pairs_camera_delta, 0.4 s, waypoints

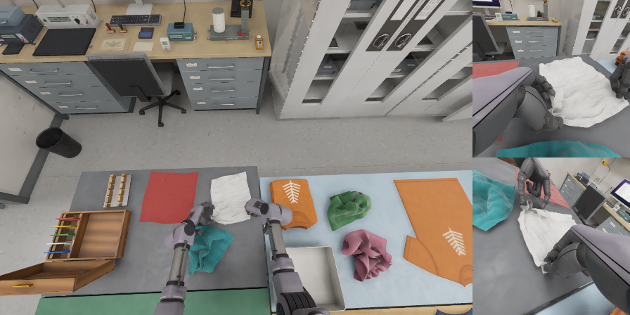R 70 282 927, -9 50 86, -81 -54 23, 0, tips 15 38 125, 21 51 126, 5 50 124, -12 43 56, -28 40 51. L -122 284 911, 59 32 74, 10 88 -46, 48, tips 15 -15 124, 23 -78 125, 5 -78 125, -11 -40 66, -27 -38 59. Base. Camera 1777, 0 -41 -91

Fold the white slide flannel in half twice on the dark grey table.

R: position x=+0 y=+2 z=+1 rotation rx=-0.2 ry=+0.0 rz=+0.0 grip=+31 thumb thumb_x=+0 thumb_y=-17 thumb_z=-1 index index_x=+2 index_y=+22 index_z=+0 middle middle_x=+0 middle_y=+22 middle_z=+1 ring ring_x=+0 ring_y=-2 ring_z=+7 little little_x=+1 little_y=-2 little_z=+6 | L: position x=-14 y=-6 z=-8 rotation rx=+2.5 ry=+1.0 rz=+10.0 thumb thumb_x=+0 thumb_y=+0 thumb_z=+0 index index_x=+0 index_y=+0 index_z=+0 middle middle_x=+0 middle_y=+0 middle_z=+0 ring ring_x=+0 ring_y=+0 ring_z=+0 little little_x=+0 little_y=+0 little_z=+0 | base forward=+0 left=+0 turn_left=+0.0
